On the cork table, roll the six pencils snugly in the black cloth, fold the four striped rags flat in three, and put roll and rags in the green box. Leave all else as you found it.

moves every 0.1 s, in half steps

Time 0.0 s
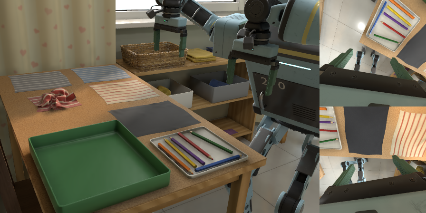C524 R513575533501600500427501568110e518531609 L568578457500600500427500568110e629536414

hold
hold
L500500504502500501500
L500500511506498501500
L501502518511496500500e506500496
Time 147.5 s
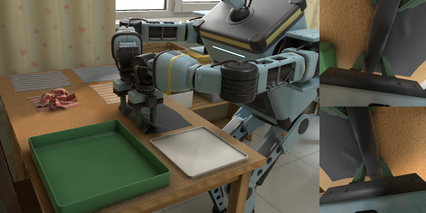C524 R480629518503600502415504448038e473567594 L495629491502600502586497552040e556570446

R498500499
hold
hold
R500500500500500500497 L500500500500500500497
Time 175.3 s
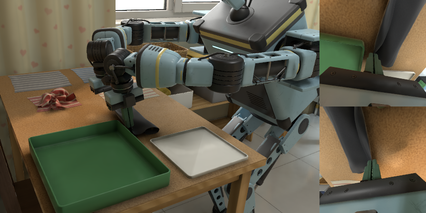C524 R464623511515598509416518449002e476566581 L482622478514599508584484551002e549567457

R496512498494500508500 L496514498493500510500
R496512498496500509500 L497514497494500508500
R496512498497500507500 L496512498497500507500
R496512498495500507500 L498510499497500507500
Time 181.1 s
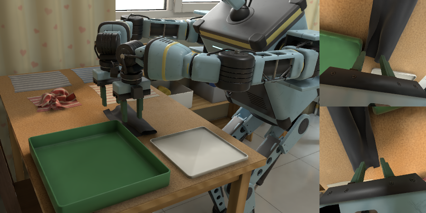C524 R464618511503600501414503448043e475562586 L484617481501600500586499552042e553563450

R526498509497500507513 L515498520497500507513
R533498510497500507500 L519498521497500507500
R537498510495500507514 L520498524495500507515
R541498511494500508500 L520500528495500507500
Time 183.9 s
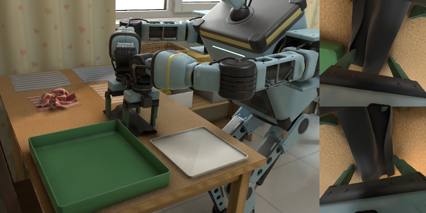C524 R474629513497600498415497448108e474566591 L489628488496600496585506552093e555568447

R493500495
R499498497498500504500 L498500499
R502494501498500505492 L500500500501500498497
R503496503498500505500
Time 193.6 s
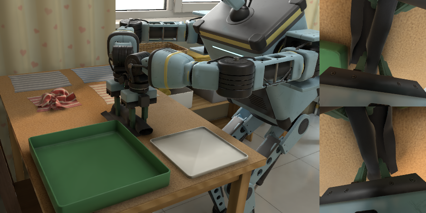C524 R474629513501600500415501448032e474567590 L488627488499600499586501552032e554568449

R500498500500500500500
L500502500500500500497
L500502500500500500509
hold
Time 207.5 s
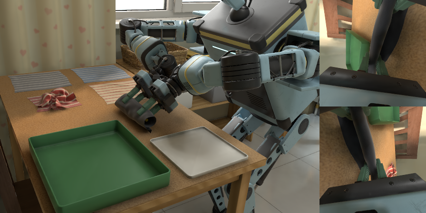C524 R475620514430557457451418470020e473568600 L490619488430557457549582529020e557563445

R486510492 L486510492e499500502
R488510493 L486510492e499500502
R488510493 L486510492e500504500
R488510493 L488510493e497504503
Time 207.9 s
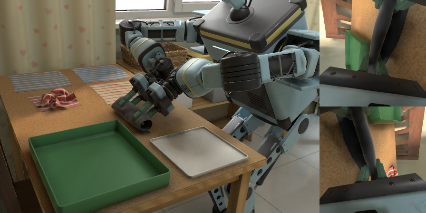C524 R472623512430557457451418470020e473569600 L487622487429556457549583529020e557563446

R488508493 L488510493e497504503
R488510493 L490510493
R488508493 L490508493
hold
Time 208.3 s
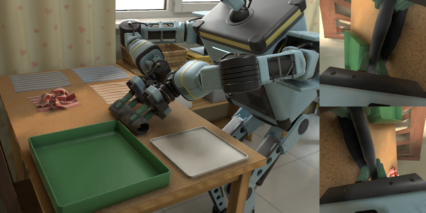C524 R470625510430557457451418470020e473571599 L484623485430556457549583529020e556564446

L498502499
R500500500
hold
R500500500500500500510
R500498500500500500503
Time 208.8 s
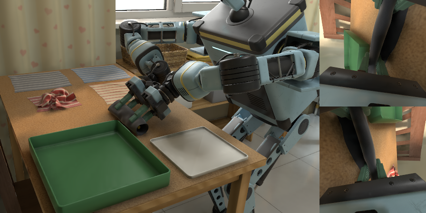C524 R469625510430557457451418470021e473571599 L484624485429556457549583529020e556565446

R500496500500500500509
R500496500
R500494500500500500509
R503494503501500498500
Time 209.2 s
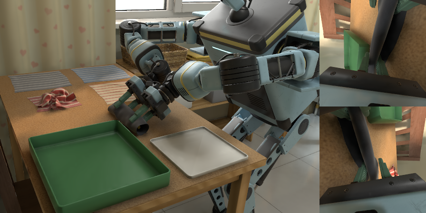C524 R469624510430558457451418470033e473571599 L484624485430556457549583529020e556565446

R507492505502500496500
R510490507503500493500e502484501
R514488508507500490505
R514488508507500488500
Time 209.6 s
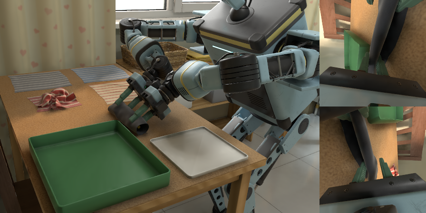C524 R471622511432561458448421468038e473567600 L484624485430556457549583529020e556564446

R514490508507500488503
R511488505507500488500
R509486504508500486503
R508486506508500486500
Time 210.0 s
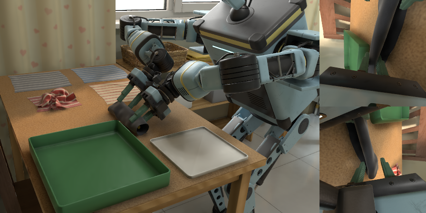C524 R474619513439570463440429463044e473564601 L484624485430556457549583529020e556564446

R508484506509500484504
R507488503510500482500
R504490502512500481504
R500494500513500480500
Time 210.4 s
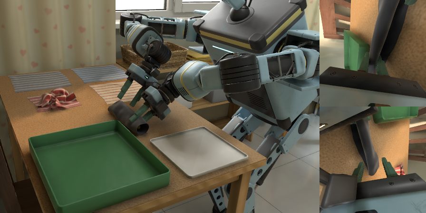C524 R475617514447579468433438459052e473561601 L484624485430556457549583529020e556564446

R498496499514500478504
R496500498516500474500e501486494
R495498496516500472504
R493498495517500470500
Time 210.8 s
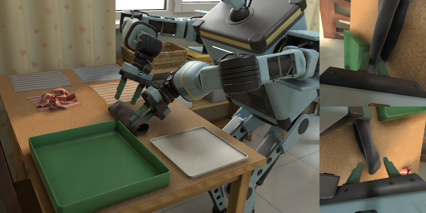C524 R475616513465591479422459453060e473559599 L484624485430556457549583529020e556564446

R493500497517500470500
R493500497517500470500
R495500496517498470500
R495502496517498470500
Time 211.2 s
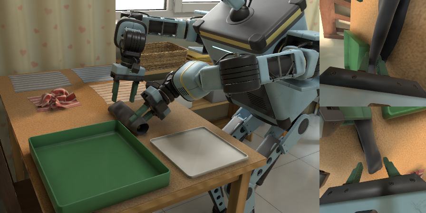C524 R473616513487599491416484449060e473559594 L484624485430556457549583529020e556564446

R496504498519500471500
R496506498520500469500
R496508498519500467500e508510458
R495510498518500469500e510510456
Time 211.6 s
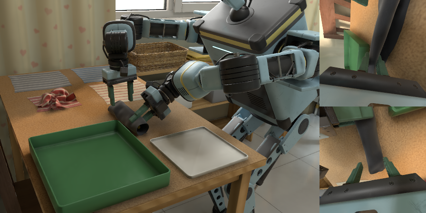C524 R472617512510599506415512448060e475561586 L484624485430556457549583529020e556564446

R495512498516500474500
R499512497512500481500
R500514500508500486497
R500514500503500493497
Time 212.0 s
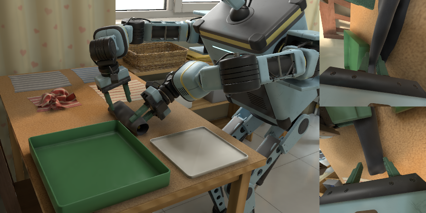C524 R472620512526595515419530450058e477565578 L484624485430556457549583529020e556564446

R499514502
R502514501
R505518502
R507520505
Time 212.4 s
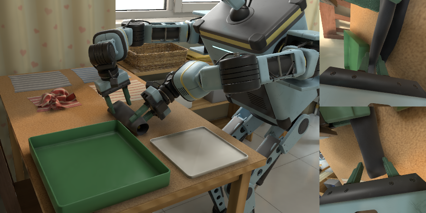C524 R472623512527595515419531450057e477567579 L484624485430556457549583529020e556564446

R505518504
R504512502
hold
hold
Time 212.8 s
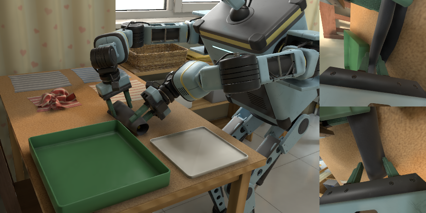C524 R473626513527595515419531450057e476568579 L484624485430556457549583529020e556564446

hold
hold
hold
hold
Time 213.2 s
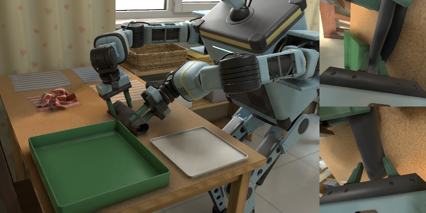C524 R473626513527595515419531450057e476568579 L484624485430556457549583529020e556564446

hold
hold
R500500500502500501495
hold
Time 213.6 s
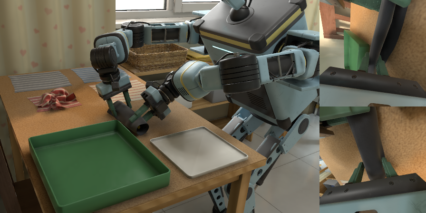C524 R473626513526595516419531451052e476568579 L484624485430556457549583529020e556564446

R498498499500500500500
hold
R500500500
R502500501500500500496
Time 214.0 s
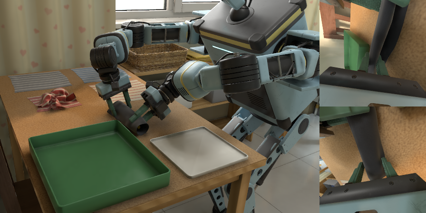C524 R473625512527595516419531451052e477568579 L484624485430556457549583529020e556564446

R500500500
hold
R498500499500500500495
hold
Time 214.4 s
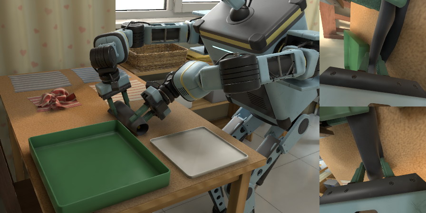C524 R473625512526595516419531451043e477568579 L484624485430556457549583529020e556564446

hold
hold
hold
hold
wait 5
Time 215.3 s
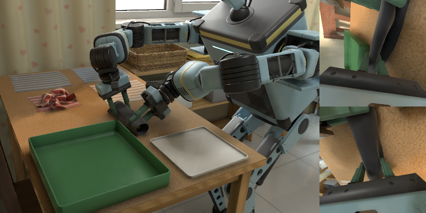C524 R473625512526595516419531451043e477568579 L484624485430556457549583528020e556564446

hold
hold
hold
hold
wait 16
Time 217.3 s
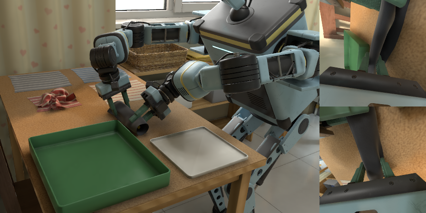C524 R473625512526595516419531451043e477568579 L484624485430556457549583528020e556564446

hold
hold
hold
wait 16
R500500500500500500497
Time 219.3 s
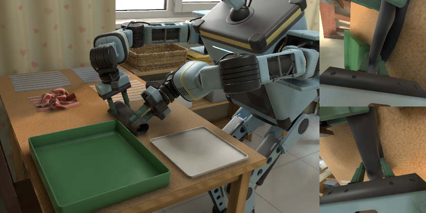C524 R473625512526595516419531451043e477568579 L484624485430556457549583528020e556564446

hold
hold
R500502500
hold
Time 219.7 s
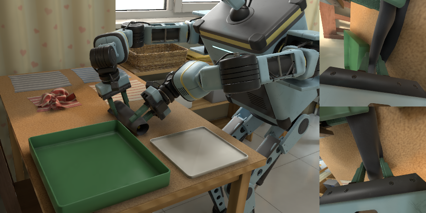C524 R473625512526595516419531451040e477568579 L484624485430556457549583528020e556564446

hold
hold
hold
hold
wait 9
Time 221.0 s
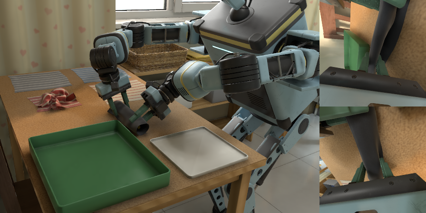C524 R473626512526595516419531451040e477568579 L484624485430556457549583529020e556564446

hold
hold
hold
hold
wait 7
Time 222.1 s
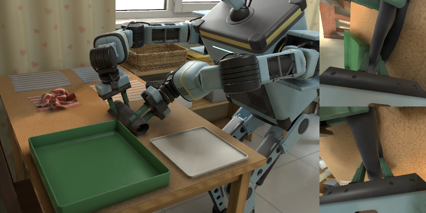C524 R473626512526595516419531451040e477568579 L484624485430556457549583529020e556564446

hold
hold
hold
hold
hold
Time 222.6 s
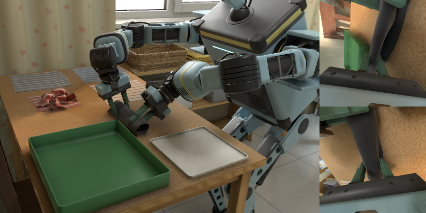C524 R473626512526595516419531451040e477568579 L484624485430556457549583529020e556564446

hold
hold
hold
hold
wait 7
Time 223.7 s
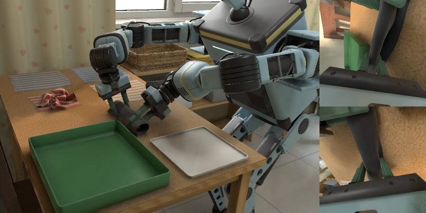C524 R473626512526595516419531451040e477568579 L484624485430556457549583529020e556564446

hold
hold
hold
hold
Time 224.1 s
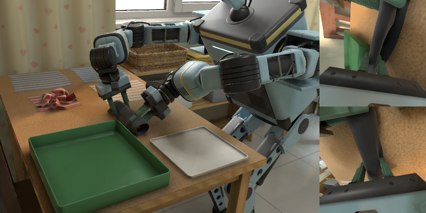C524 R473626512526595516419531451040e477568579 L484624485430556457549583529020e556564446

hold
hold
hold
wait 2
R500500500500500500497
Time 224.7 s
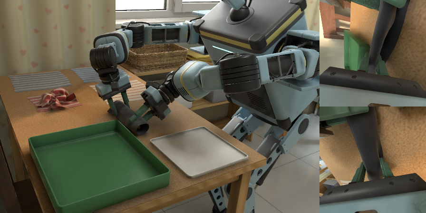C524 R473626512526595516419531451040e477568579 L484624485430556457549583529020e556564446

L498498499500500500510
L498498499500500500504
R500500500500500500497 L500498500
hold
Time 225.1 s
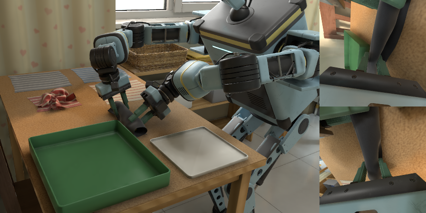C524 R473626512526595516419531451034e477568579 L484624485430556457549583528024e556564446

hold
hold
hold
hold
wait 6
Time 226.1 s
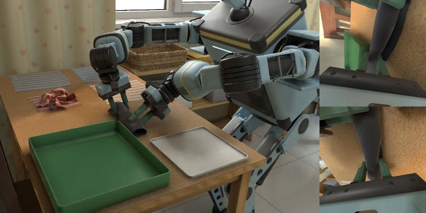C524 R473626512526595516419531451034e477568579 L484624485430556457549583529024e556564446

hold
hold
hold
hold
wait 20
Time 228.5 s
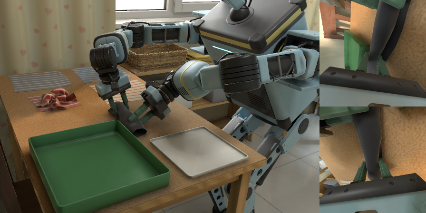C524 R473626512526595516419531451034e477568579 L484624485430556457549583529024e556564446

hold
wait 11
R500500500500500500497 L500498500500500500503
R500500500500500500496
hold
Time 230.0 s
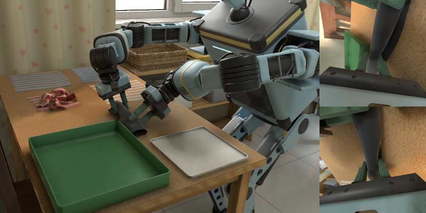C524 R473626512526595516419531451030e477568579 L484623485430556457549583529027e556564446

hold
hold
hold
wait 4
L505496502500500500503
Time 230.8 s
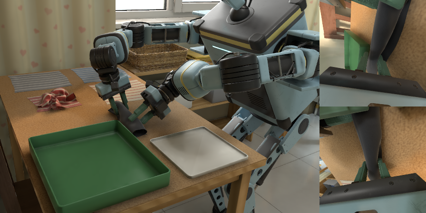C524 R473626512526595516419531451030e477568579 L484623485430556457549583529027e556564446

L510492507501500498506
L512490507502500496500
L510490507502500496503
L510490507502500495500
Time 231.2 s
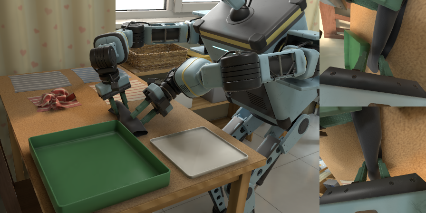C524 R473626512526595516419531451030e477568579 L486622486430558457550581529036e557563446

L510488507505500493504
L509486504506498492500
L511486505507498490505
L510486507507500488500
